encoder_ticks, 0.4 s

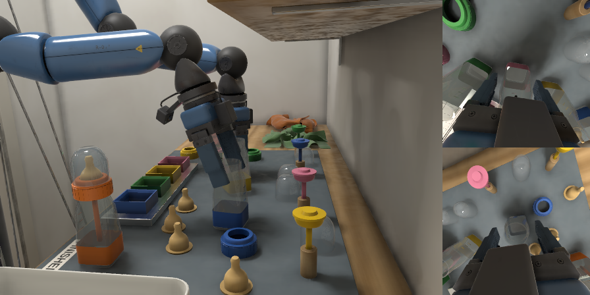R joints -9 15 78 -7 -74 21, 596 -155 111, 34 -6 -94, -18 -98 0, 78. L joints -12 26 55 0 -81 42, 567 114 65, -1 0 -100, 50 -87 -1, 78. Torso joints 822. Base. Camera 700 -765 306, -18 95 -24, 98 17 -5
1940,2216,2933,1971,1210,2284,78,1913,2342,2675,2046,1122,2523,78,822,0,0,2048

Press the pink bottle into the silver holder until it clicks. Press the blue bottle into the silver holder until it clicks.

1944,2244,2802,1967,1311,2294,52,1913,2343,2671,2046,1127,2523,52,822,0,0,2048
